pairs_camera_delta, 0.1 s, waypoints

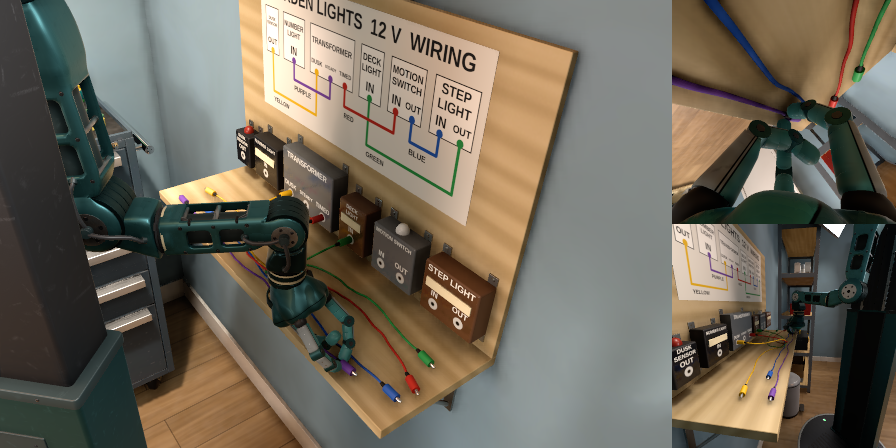R 0 216 904, 52 84 14, 66 -29 -69, 21, tips 0 29 105, 12 7 149, -12 7 149. Base. Camera 690, 3 -83 -56

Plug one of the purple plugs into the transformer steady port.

position x=-5 y=-62 z=-24 rotation rx=+0.2 ry=-13.9 rz=-10.3 grip=-14 thumb thumb_x=+0 thumb_y=+0 thumb_z=+0 index index_x=-13 index_y=-8 index_z=-9 middle middle_x=+13 middle_y=-8 middle_z=-9 | base forward=+0 left=+0 turn_left=+0.0
